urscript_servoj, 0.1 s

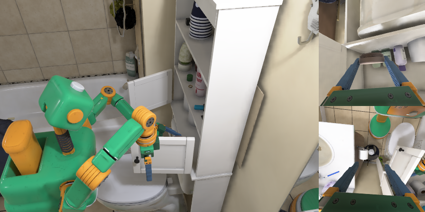R joints 155 12 -128 57 -29 113 -145, 328 -116 1089, 0 0 -100, 0 100 0, 80. L joints 97 65 -116 118 -160 37 -100, 503 186 843, 83 -21 -52, 25 97 1, 72. Torso joints 670. Camera 300 -648 1819, 10 75 -66, 99 -15 -1
servoj([2.7127, 0.2111, -2.2387, 0.9926, -0.5063, 1.9717, -2.5269]) # right
rq_move(0) # right
servoj([1.6915, 1.1330, -2.0298, 2.0557, -2.7944, 0.6516, -1.7499]) # left
rq_move(25) # left
set_torso([0.670])

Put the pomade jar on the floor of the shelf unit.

servoj([2.7027, 0.1877, -2.2341, 0.9240, -0.5093, 2.0135, -2.5446]) # right
servoj([1.7258, 1.1355, -2.0387, 2.0628, -2.7559, 0.6553, -1.7721]) # left
rq_move(56) # left
set_torso([0.646])
